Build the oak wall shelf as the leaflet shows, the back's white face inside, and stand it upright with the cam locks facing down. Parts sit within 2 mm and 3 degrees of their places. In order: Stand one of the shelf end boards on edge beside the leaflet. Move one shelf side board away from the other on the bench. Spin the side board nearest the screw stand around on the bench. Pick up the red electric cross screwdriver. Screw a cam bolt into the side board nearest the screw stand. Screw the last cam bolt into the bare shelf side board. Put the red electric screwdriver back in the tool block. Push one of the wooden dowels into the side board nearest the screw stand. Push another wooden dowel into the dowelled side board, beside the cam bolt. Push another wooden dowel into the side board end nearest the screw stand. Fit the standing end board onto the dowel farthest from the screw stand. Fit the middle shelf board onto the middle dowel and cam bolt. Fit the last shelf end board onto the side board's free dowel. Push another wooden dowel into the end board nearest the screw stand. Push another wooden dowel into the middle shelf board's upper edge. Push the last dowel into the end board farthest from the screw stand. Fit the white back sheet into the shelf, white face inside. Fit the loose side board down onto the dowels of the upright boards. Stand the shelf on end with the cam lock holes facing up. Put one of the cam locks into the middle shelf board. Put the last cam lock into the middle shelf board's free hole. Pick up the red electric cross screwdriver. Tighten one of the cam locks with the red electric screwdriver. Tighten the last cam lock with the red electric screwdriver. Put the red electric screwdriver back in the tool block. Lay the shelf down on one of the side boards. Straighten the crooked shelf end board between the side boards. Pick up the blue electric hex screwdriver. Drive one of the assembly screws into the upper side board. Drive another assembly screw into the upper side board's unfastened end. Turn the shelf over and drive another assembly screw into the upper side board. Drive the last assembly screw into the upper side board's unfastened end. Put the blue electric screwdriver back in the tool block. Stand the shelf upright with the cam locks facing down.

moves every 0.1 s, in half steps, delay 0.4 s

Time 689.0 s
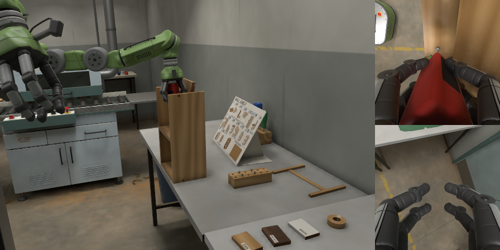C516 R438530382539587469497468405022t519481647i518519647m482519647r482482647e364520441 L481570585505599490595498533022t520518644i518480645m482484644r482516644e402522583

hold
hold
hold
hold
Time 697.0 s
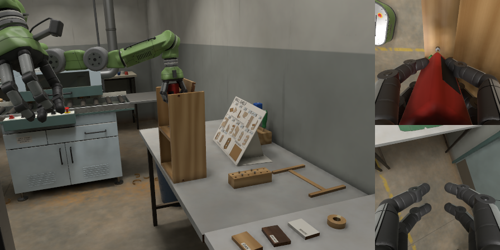C516 R438530382539587469497467405022t519481647i518519647m482519647r482482647e364520441 L482571585505600491594498533021t520518644i518480645m482484644r482515644e403522583

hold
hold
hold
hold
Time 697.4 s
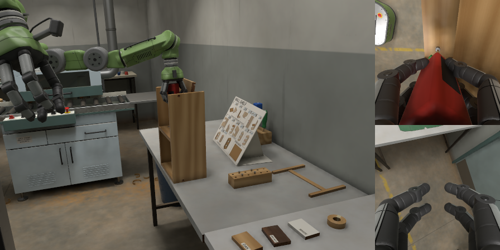C516 R438530382539587469497467405022t519481647i518519647m482519647r482482647e364520441 L482571585505600491594498533021t520517644i518480645m482484644r482515644e403522583

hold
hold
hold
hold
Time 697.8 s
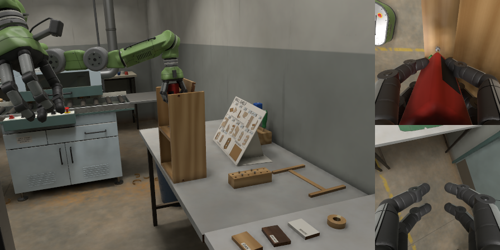C516 R438530382539587469497467405022t519481647i518519647m482519647r482482647e364520441 L482571585505600491594498533021t520517644i518480645m482484644r482515644e403522583

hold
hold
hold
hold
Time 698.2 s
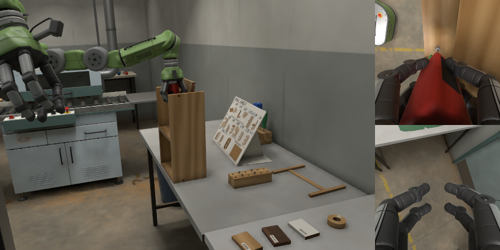C516 R438530382539587469497467405022t519481647i518519647m482519647r482482647e364520441 L482571585505600491594498533021t520517644i518480645m482484644r482515644e403522583

L498502498
hold
L497502496
L497500496
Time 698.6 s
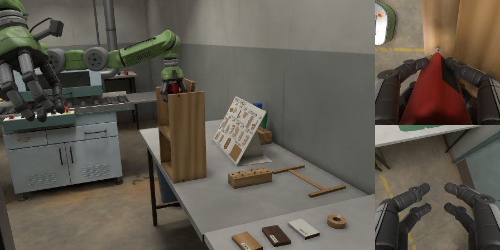C516 R438530382539587469497467405022t519481647i518519647m482519647r482482647e364520441 L482571585505600491594498533021t520517644i518480645m482484644r482515644e403522583

L500500498
L500504498
L499504496
L498504498
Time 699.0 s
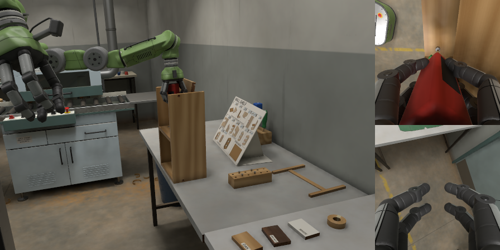C516 R438530382539587469497467405022t519481647i518519647m482519647r482482647e364520441 L482571584505600491594498533021t520517644i518480645m482484644r482515644e403521583

hold
hold
hold
hold
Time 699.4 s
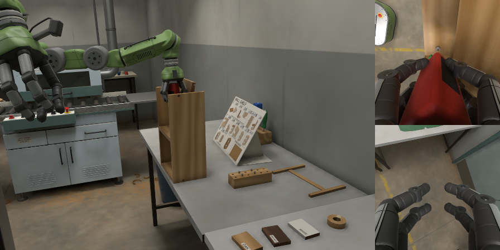C516 R438530382539587469497467405022t519481647i518519647m482519647r482482647e364520441 L482570583504600492595498533021t520517644i518480645m482484644r482515644e403521582

hold
hold
hold
hold
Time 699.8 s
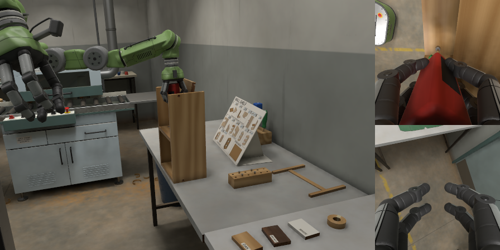C516 R438530382539587469497467405022t519481647i518519647m482519647r482482647e364520441 L482570583505600492595498533021t520517644i518480645m482484644r482515644e403521582

hold
hold
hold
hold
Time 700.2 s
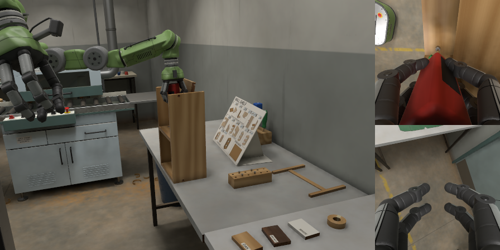C516 R438530382539587469497467405022t519481647i518519647m482519647r482482647e364520441 L482570583505600492595498533021t520517644i518480645m482484644r482515644e403521582

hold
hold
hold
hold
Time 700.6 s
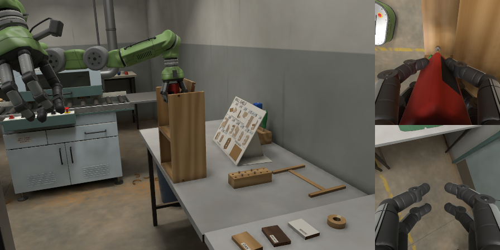C516 R438530382539587469497467405022t519481647i518519647m482519647r482482647e364520441 L482570583505600492595498533021t520517644i518480645m482484644r482515644e403521582

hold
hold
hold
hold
